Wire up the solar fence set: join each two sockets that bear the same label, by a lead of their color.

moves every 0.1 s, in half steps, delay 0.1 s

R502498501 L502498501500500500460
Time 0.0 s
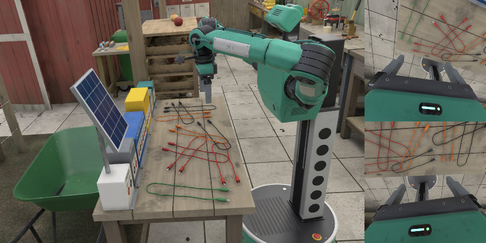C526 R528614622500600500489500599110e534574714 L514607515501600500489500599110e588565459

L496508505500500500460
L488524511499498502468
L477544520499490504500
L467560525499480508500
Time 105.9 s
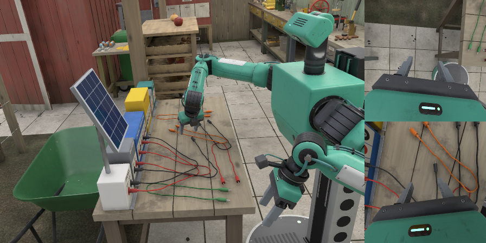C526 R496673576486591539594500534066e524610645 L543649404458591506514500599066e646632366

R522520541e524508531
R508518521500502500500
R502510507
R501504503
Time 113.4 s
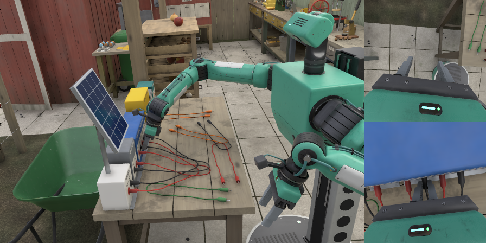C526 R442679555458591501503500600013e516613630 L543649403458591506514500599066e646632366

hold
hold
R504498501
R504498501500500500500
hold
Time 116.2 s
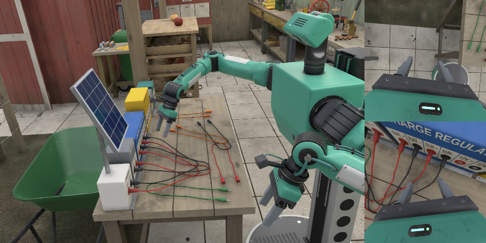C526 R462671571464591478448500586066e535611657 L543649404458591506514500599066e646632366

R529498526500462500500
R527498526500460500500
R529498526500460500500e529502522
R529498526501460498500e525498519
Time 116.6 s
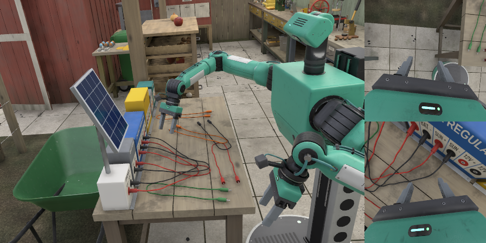C526 R468671577471591469426500567066e543613664 L543649404458591506514500599066e646632366

R529498526501460498500
R529498526500460500500
R531498527500460500500
R531498527500460500500
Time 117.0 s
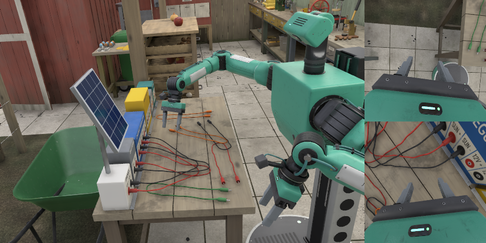C526 R474671583482591462410500543066e549614669 L543649404458591506514500599066e646632366

R530498529500460500500
R529498528500460500500
R530498529500462500500
R531498527500462500500
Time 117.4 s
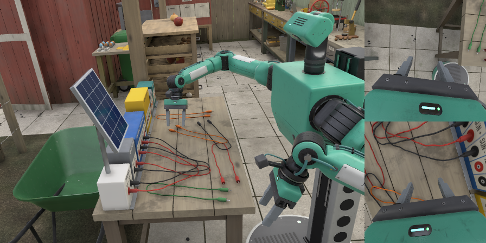C526 R479671588492591459402500518066e554615672 L543649404458591506514500599066e646632366

R531498527500460500500
R530498529501460498500
R530496531501460498500
R530496531500460500500e508496503
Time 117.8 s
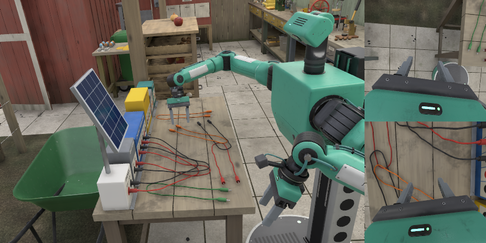C526 R486671595506591458401500486066e557616673 L543649404458591506514500599066e646632366

R530498529500460500500e509496505
R530498529500460500500e507500504
R530498531500460500500e506498502
R530498531500462500500
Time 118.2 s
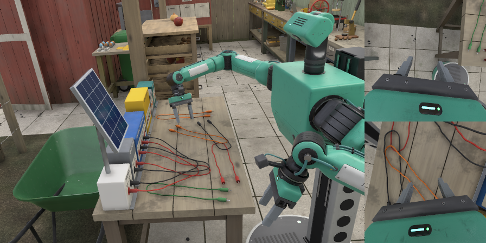C526 R492670601518591462410500457066e559616675 L543649404458591506514500599066e646632366

R530496531500462500500
R530496531500460500500
R529498533500460500500
R529498533503462499500
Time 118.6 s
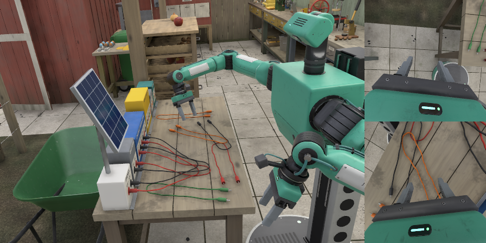C526 R498670607528591468426499433066e561616676 L543649404458591506514500599066e646632366

R528498530503462499500
R528498530500460500500
R529498533500460500500
R529498533500460500500
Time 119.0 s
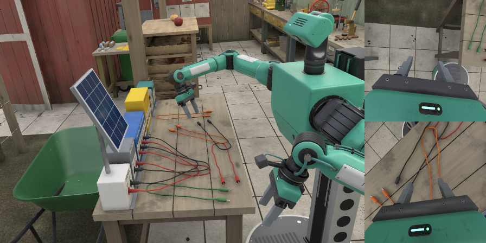C526 R504670614536591478449500414066e562616676 L543649404458591506514500599066e646632366

R529498533500460500500
R532496538500462500500
R534496543500462500500
R539496547500468500500
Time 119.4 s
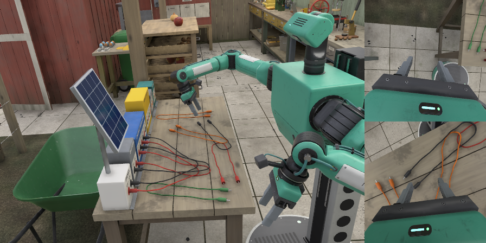C526 R510670622540591489475500403066e566617678 L543649404458591506514500599066e646632366

R541498547501478498500
R536498539501488498500
R523498525
R513498513
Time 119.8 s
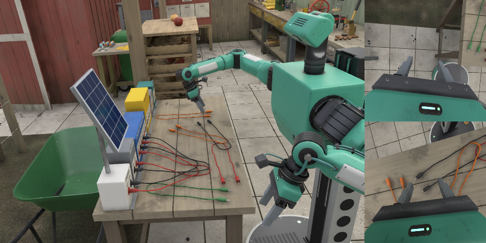C526 R518669631542591495490500401066e574617681 L543649404458591506514500599066e646632366

hold
hold
R502498501
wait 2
R504498499
hold
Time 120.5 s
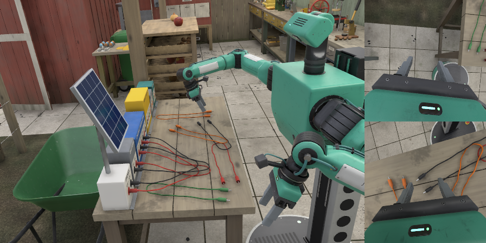C526 R519669632542591495490500401066e576617682 L543649404458591506514500599066e646632366

hold
hold
B499495500
B498482500
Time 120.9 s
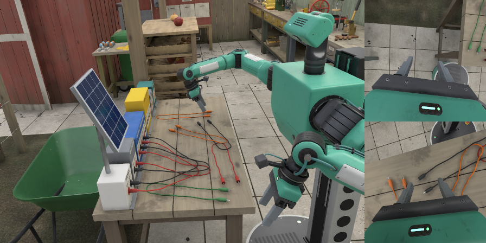C526 R519669632542591495490500401066e576617682 L543649404458591506514500599066e646632366

B495466500
B494455500
B493453500
B494459500
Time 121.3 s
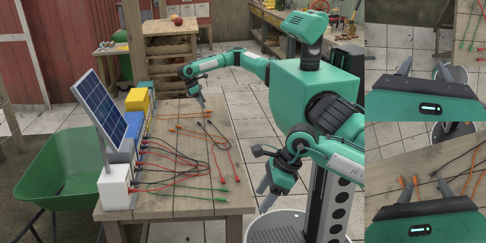C526 R519669647542591495490500401066e576618694 L543648419458591506514500599066e646632378

B496472500
hold
hold
hold
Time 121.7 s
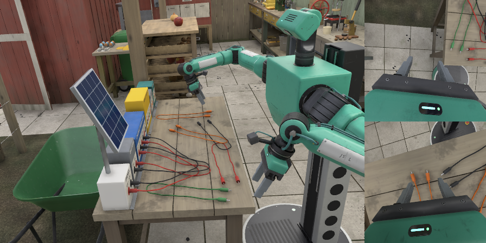C526 R520670658542591495490499401066e576617707 L544648430458591505514501599066e647632391

hold
hold
hold
hold
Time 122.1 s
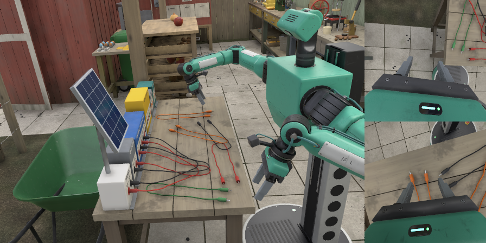C526 R520669656542591496490500401066e576617706 L544649428458591506514500599066e646632391

hold
hold
hold
R499512502
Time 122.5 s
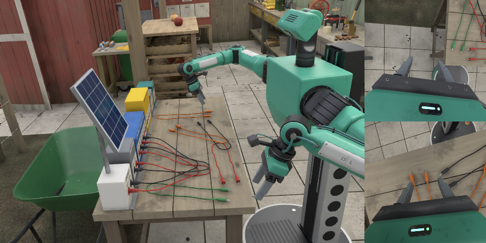C526 R520669657542591495490500401066e576617706 L544649428458591506514500599066e646632391

R499526502
R499532502
R499528502
R499520502
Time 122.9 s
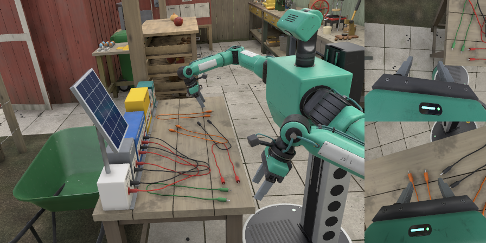C526 R519675657542590495490500401066e576618706 L544649429458591506514500599066e646632391

R500512500
R500504500
hold
hold
R507518498500498500460
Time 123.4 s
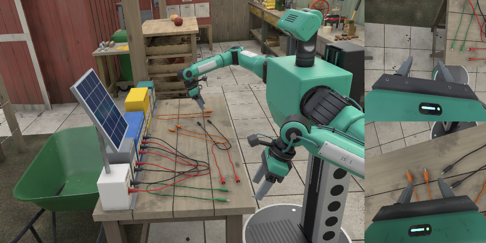C526 R519677657542590496490500401066e575619706 L544649429458591506514500599066e646632391

R511540497
R520556496499500502500
R525562495
R522550497
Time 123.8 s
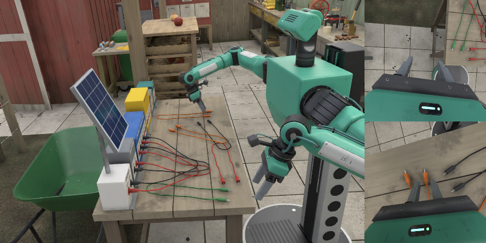C526 R520683657542591496490500400028e576620706 L544649428458591506514500599066e646632391

R515532499
R509516499
hold
hold
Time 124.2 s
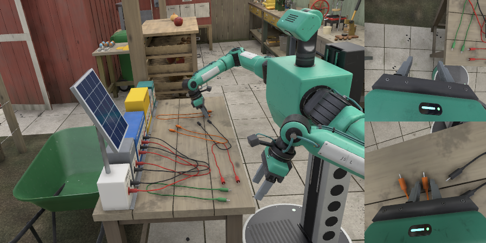C526 R524693656542591496490500401026e577621707 L544649429458591506514500599066e646632391

R502498501500500500474
hold
hold
hold
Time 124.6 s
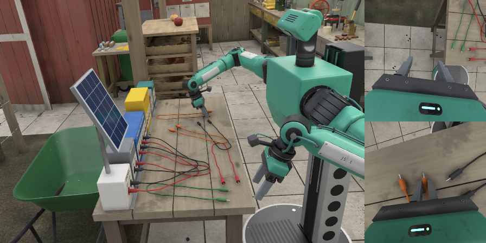C526 R524693656542591496490500401013e578621707 L544649429458591506514500599066e646632391

R500494500
R500478500
R502458501500502500500
R503442499500514500500
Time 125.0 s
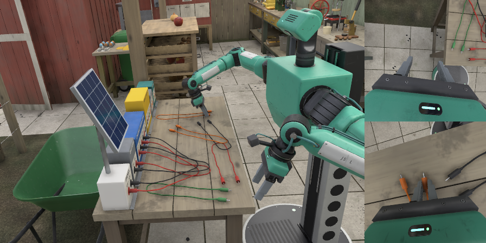C526 R524691656542591496490500401013e578621707 L544649429458591506514500599066e646632391

R498436499500526500500
R493446502500534500500
R491460503500538500500
R487468506500538500500
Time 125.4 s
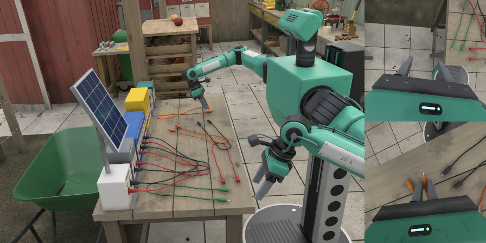C526 R523678656540591487470500404013e581619708 L544649429458591506514500599066e646632391

R484474510500538500500
R482480511500540500500
R479484512500540500500
R477490513500540500500
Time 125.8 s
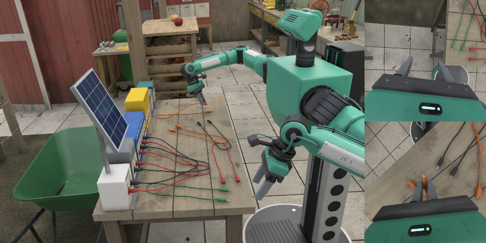C526 R519674658536591478447500415013e584618708 L544649429458591506514500599066e646632391

R474492515502540501500
R473494517500540500500
R473496517500538500500
R473500517500538500500
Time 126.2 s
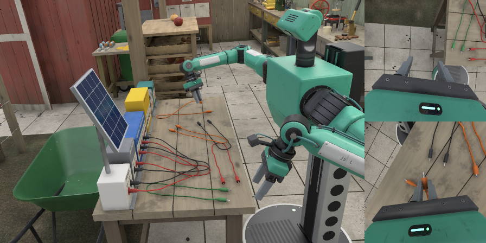C526 R513672661527591467422500437013e586618709 L544649429458591506514500599066e646632391

R473500517501540503500
R473498517501540503500
R473498517500538500500
R473498517500538500500
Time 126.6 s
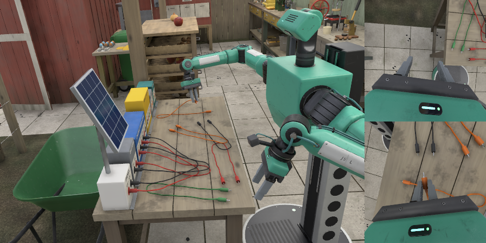C526 R507672665516591461407500462013e588618709 L544649429458591506514500599066e646632391

R473498518500540500500
R473498518501540503500
R473498517501540503500
R473498518500540500500
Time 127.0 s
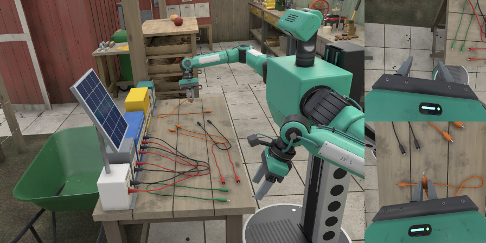C526 R501672669504591458400500491013e589618709 L544649429458591506514500599066e646632391

R473498518500540500500
R473500518500538500500
R475498519499538502500
R474498521499540502500
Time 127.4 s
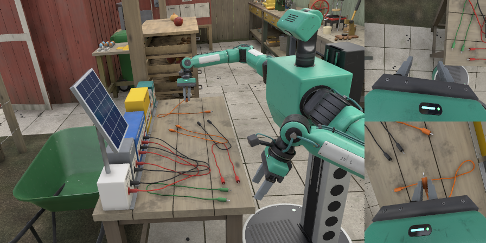C526 R494672673492591459402500520013e590618709 L544649429458591506514500599066e646632391

R474498521502540501500
R472498520502540501500
R473498518500540500500
R474498521500538500500
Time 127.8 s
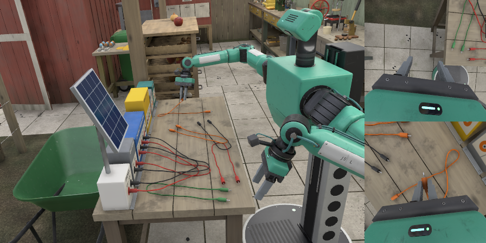C526 R488672677480591463412500548013e591618710 L544649429458591506514500599066e646632391

R474498521501538503500
R474498521501540503500
R474498521500540500500
R472500520500540500500
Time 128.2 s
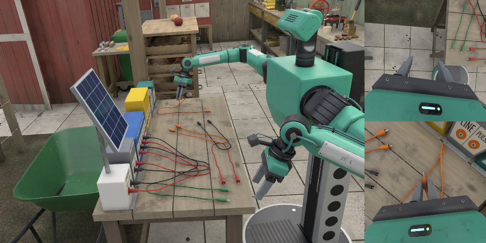C526 R482672682470591471430500571013e591618710 L544649429458591506514500599066e646632391

R472500520500540500500
R473500518500538500500
R473502518501538503500
R473504517501540503500
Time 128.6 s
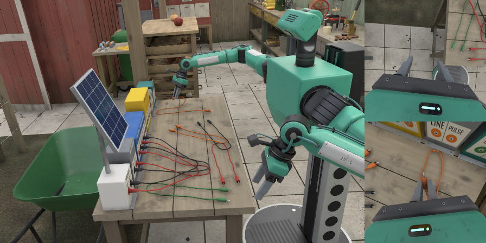C526 R476672686463591480453500588013e589618709 L544649429458591506514500599066e646632391

R473504517500540500500
R472506516500540500500
R470510515500538500500e470496494 Le499498497
R465516512502536501500
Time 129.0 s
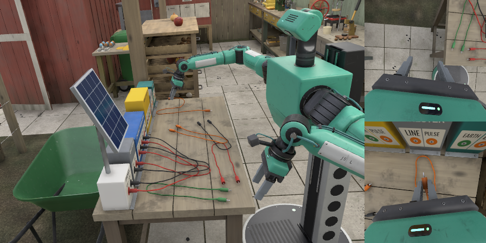C526 R470674690459591492481500598013e585619708 L544649429458591506514500599066e646632391

R455518508501534503500
R450522505500524500500
R449516502500512500500
R460506500
